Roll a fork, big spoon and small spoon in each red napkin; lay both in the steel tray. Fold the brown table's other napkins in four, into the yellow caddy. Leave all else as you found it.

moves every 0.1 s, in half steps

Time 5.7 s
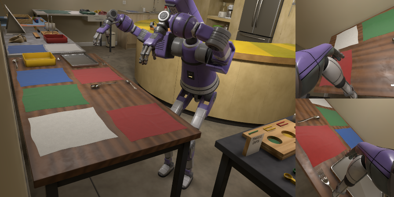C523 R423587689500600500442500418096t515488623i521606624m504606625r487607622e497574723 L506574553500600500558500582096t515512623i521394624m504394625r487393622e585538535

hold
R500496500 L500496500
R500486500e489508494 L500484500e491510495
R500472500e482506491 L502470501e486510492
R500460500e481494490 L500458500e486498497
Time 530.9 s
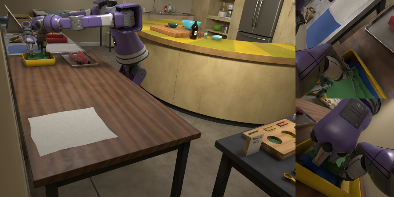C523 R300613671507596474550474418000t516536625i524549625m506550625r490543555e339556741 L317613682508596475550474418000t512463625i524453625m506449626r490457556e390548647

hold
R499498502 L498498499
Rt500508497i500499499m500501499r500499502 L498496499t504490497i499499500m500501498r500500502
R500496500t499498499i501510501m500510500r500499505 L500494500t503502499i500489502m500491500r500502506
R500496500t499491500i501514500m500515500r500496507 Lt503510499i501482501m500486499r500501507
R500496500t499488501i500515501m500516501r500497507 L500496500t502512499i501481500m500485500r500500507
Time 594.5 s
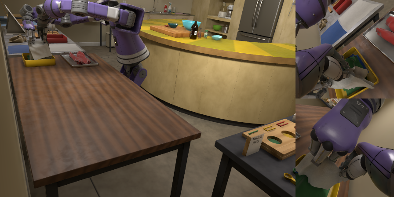C523 R311585652501598482551484415000t515537625i524548625m506549625r490543556e342557732 L328585662501598482552484416000t514462625i524448625m507447625r490457556e403522618

hold
hold
hold
hold
hold
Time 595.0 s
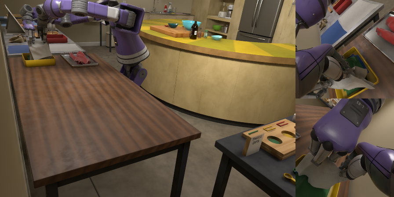C523 R311585652501598482551484415000t515537625i524548625m506549625r490543556e342557732 L328585662501598482552484416000t514462625i524448625m507447625r490457556e403522618

hold
R498506504 L498506504
R496512507 L496512507
R493518510498500499500 L493518510498500499500
R491522513 L492522511
R491522516498500499500 L491524516498500499500
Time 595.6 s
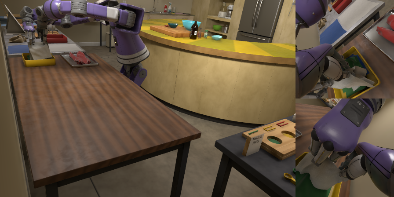C523 R310589654501598481551484416000t515537625i524548625m506549625r490543556e343559733 L327589664501598482551484416000t514462625i524448625m507447625r490457556e401524620

R491520516496500498500 L491520516497500501500
R491520518 L491518518496500500500
R489518517497500501500 L491518518
R489518517 L488518518497500501500
R490518519497500501500 L488518518497502501500
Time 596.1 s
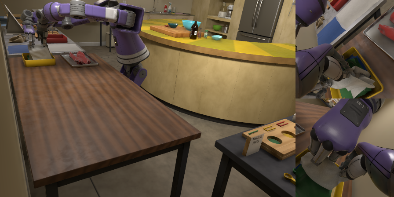C523 R307594658501598479551481416000t515537625i524548625m506549625r490543556e343561736 L324594669502598479551481416000t514462625i524448625m507447625r490457556e398527625

R490518519 L490518519
R488516518498500499500 L490518519497500501500e489520521
R488518518498500499500 L490516519e489524521
R490518519496500500500 L489516517497500501500e488520523
R490518519 L490518519496500500500e488522526
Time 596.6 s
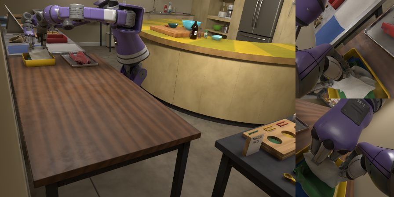C523 R304599663502597476551479417000t515537625i524548625m506549625r490543556e344563738 L321599673501597477551479416000t514462625i524448625m507447625r490457556e395532632

R490516519 L490518519
R488516518498500499500 L488516518497500501500
R489518517 L489516517
R491518518497500501500 L488518518498500499500e493524530
R490516519497500501500 L488516518496500500500e491528534
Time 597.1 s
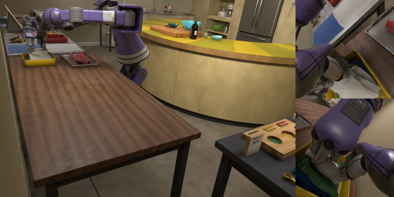C523 R301603668502597474551477417000t515537625i524548625m506549625r490543556e344565740 L318603678502597474551477417000t514462625i524448625m507447625r490457556e392538639

R489516521 L490518519
R488516518498500499500 L490516519
R488518518498500499500 L487516520498500499500
R489516517498500499500 L488516518
R492510514 L491512516
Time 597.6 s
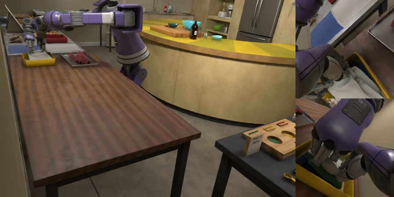C523 R298608673503596472551475418000t515537625i524548625m506549625r490543556e345565739 L315608684503596472551475418000t514462625i524448625m507446625r490457556e391543650

R495506509 L495508509e499516522
R497504505 L498504504e499514511
hold
hold
hold
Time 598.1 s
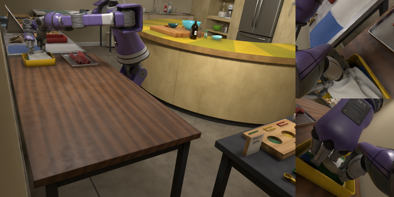C523 R297609675503596472551475417000t515537625i524548625m506549625r490543556e345565739 L314609685503596472551475418000t514462625i524448625m507446625r490457556e391546653

R500500500498500499500
hold
Rt501515495 L500500500498500499500i498506498
R502500496t500509497i499500500m501501499r500499502 L501500498t502493497i499501499m499501498r500501502
R503500495t500498498i500509501m501511500r500498506 L502500496t501504499i500492500m499493500r500501505
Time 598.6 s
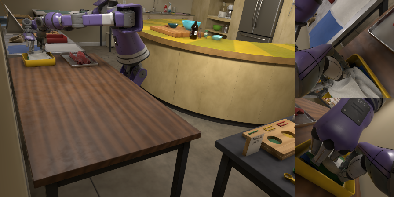C523 R297609674503596472550474418000t515537625i524548625m506549625r490543556e345565739 L314609685503596471550474418000t514462624i524448625m507446625r490457556e391545653

R504500493t500490499i500516501m501517500r500499507 L504500493t501511500i500485501m500487500r500500507
R504498493t500487500i500516500m500516501r500500507 L504498493t501513501i500486500m500487501r500500507e502506483
R503498495t500491501i500513500r500499505 L503498495m500492501r500501505
R501498498i500506499m500503500 L502498496t500504500m500498500r500502503
R501498498 Lt500501500
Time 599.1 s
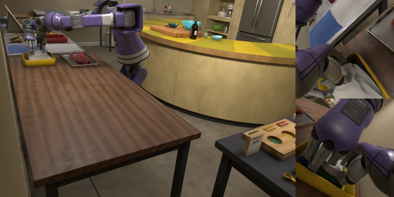C523 R298609673503596472550474418026t515526625i524567625m506568625r490540566e345565739 L315609683503596472551474418027t515474625i524432625m506432626r490459565e391546650

Lr500501501
R500500500 Li500501500
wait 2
R497498505 L498496504
R495496509 L496494507
R492494511 L494490511
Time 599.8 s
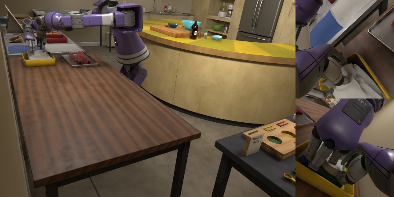C523 R298608674503596472550474418026t515526625i524567625m507567625r490540566e345565739 L315608684503596472551474418026t515474625i524433625m506433625r490460566e391546651

R491492513502500501500 L493488512502500501500
R493490512 L496484512
R495488509504500502500 L498482508504500502500
R497484505504500502500 L499482506
R498482504504500500500 L501482503504500500500
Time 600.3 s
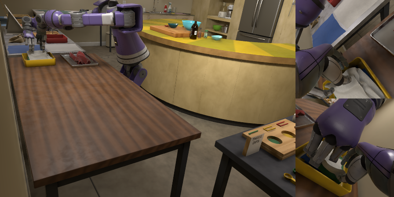C523 R296605676502596474551476417026t515526625i524567625m507567625r490540566e344563740 L313604686502596473551476417026t515474625i524433625m506433625r490460566e391544652

R499482502504500500500 L501482503504500500500
R499480502504500500500 L500482500504500500500
R500484500 L502486501504500500500
R498488499 L502492501
R498494499502500501500
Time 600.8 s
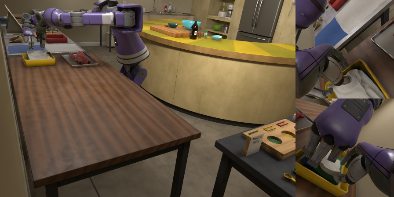C523 R296601677502597476551479417026t515526625i524567625m507567625r490540566e343561740 L314600687502597477551479416026t515474625i524433625m506433625r490460566e391543649

hold
L500500500
hold
Rt500498500i500502501m500502501 Lt500502500i500497500m500497500
R503504499503500499500t500496500i500504501m500505501 L500506500504500502500t500504500i500495500m500495500
R503508499506500501500m500504500 L499510497508500502500
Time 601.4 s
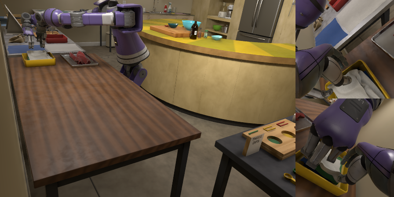C523 R296601677502598478551481416032t515524625i524570626m507571626r490540566e343560740 L314600687501598479551481416032t515477625i524430625m506429625r490460566e391543649

R501510498508500502500 L499512497508498502500m500498500
R501508498508500502500 L499510497508498502500
R501508498508500502500 L501510498508500502500
R501510498508498502500 L501510498508500502500
R502510496508498502500 L500512496508500502500
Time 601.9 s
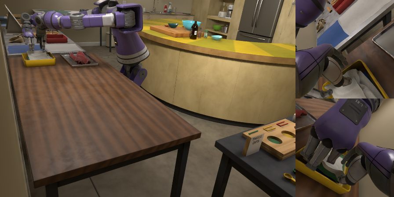C523 R296604677500599486552488415034t515522625i524571626m507572625r490540566e343560739 L314603687499599486552488415035t515478625i524428625m506428625r490460566e392546645

R502510496510500503500 L499512497508500502500
R502510496507500504500 L501512498508500502500
R503510499507500504500 L502512496509500505500
R504512497508500502500 L500510496509500505500
R502512496508500502500 L500510496508500502500
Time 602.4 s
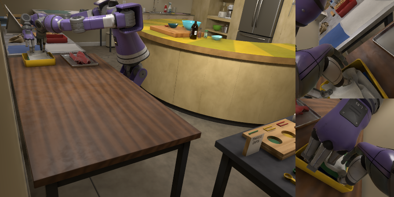C523 R297607676497600493552496415034t515522625i524571626m507572625r490540566e343560738 L314606686496600494552496415035t515478625i524428625m506428625r490460566e393550640

R502510496508500502500 L502512496506500501500
R502510496 L502512496504500500500
R503510495504500502500 L502512496504500502500
R502510496 L502510496
R502508496 L502506496502500501500
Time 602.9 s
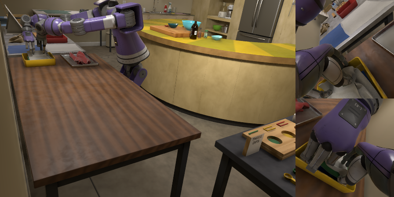C523 R297609675496600497552500415034t515522625i524571626m507572625r490540566e343561736 L314609685495600497552500415035t515478625i524428625m506428625r490460566e394553638

L501504498
hold
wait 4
R502502501t500503500i500497500m500499500 Lt500498500i500501500m500501500
Rt500507500i500493500m500495500 Lt500494500i500505500m500505500
Lt500494500
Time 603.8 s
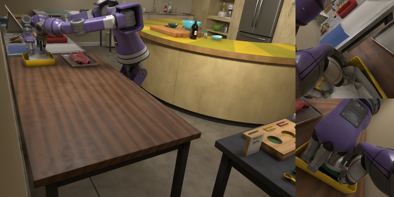C523 R297610675496600497552500415029t515525625i524568626m507570625r490540566e344562736 L314610685495600497552500415031t515476625i524430625m506430625r490460566e395554638

Rt500506500i499493500m500495500 Lt500494500i500505500m500505500
R501502498t500505500i499493500m500495500 L500502500t500495500i500505500m500505500
R501504498t500505500i500493500m500495500 L500504500t500495500i500505500m500505500
R500504500t500505500i500493500m500495500 L500504500t500495500i500505500m500505500
R500504500t500505500i500493500m500495500 L500504500t500495500i500505500m500505500
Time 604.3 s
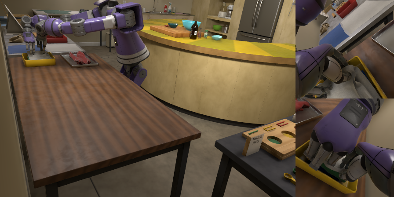C523 R298610675495600497552500415011t515534625i524557626m507562625r490540566e344562736 L314610685495600497552500415014t515467625i524438625m506438625r490460566e395554638

Rt500505500i500493499m500495500 Lt500495500i500505500m500505500
R500502500t500505500i500492499m500495500 L500502500t500495500i500505500m500505500
Rt500505500i500493499m500495500 L500502500t500495500i500505500m500505500
R500502500t500506500m500494500 Lt500495500i500505500m500505500
Rt500508499m500494500 Lt500493500i500506500m500505500
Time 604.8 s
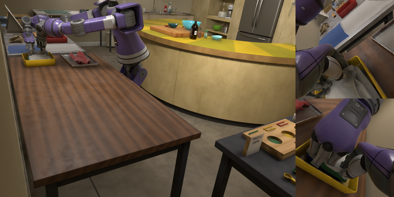C523 R298611675495600497552500415000t515538626i525549625m507554626r490540566e344562736 L314611685495600497552500415002t515462625i524444626m507445626r490460566e395554638

Rm500494500 Lt500492499i499507499m500506499
Rt501505498m500498499 Lt500494499i499508498m500507499
Rt501510496i498495498m499496497r500500499 Lt501494498i499505498m499504498
Rt501515495i497493497m499494496r500500497 Lt501489497i498506498m499505497r500500499
Rt502518494i497493497m499493496 Lt502483495i497507498m499507496r500500497
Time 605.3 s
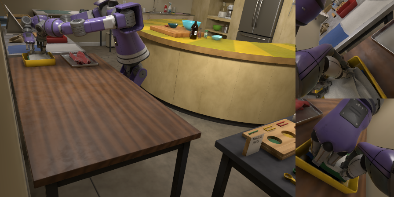C523 R298611675495600497552500415000t514538625i524548625m507551625r490540565e344562736 L314611685495600497552500415000t514462626i525448626m507446627r490460566e395554638

Rt502518495m499494497r500500497 Lt502481494i497508497m499509496
Rr500500497 Lr500500497
Lr500500497
Rr500500497
Lr500500497
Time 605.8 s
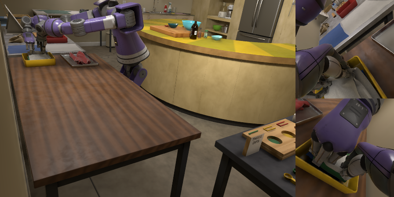C523 R298611675495600497552500415000t514539626i524548625m506551626r490540560e344562736 L314611685495600497552500415000t514461626i524448626m506446627r490460561e395554638

Rr500501497
Lr500499497
Rr500501498
Rr500501499 Lr500499498
Lr500499499
Rr500501499 Lr500499499
Rr499501499 Lr500499499
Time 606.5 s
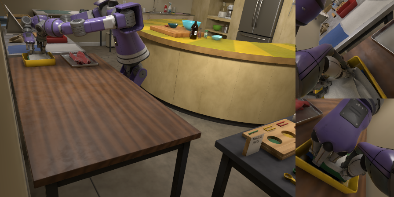C523 R298611675495600497552500415000t514539626i524548625m506551626r490542556e344562736 L314611685495600497552500415000t514461626i524448626m506446627r490458556e395554638

Lr500499499
Rr500501500
R500492500e496490503 L500492500
R501482498e495486504 L501482498
R502472496e495488504 L502472496
R505468496 L504468497
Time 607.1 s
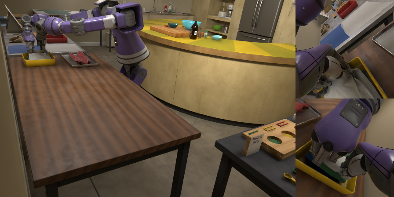C523 R298608675495600497552500415000t514539626i524548625m506551626r490543556e343560737 L314607685495600497552500415000t514461626i524448626m506446627r490457556e395552637

R503460495 L502462496e498472487
R502462496 L502462496e497474489
R502470496 L502470496e498482492
R501480498 L502480496499500497500
R501488498
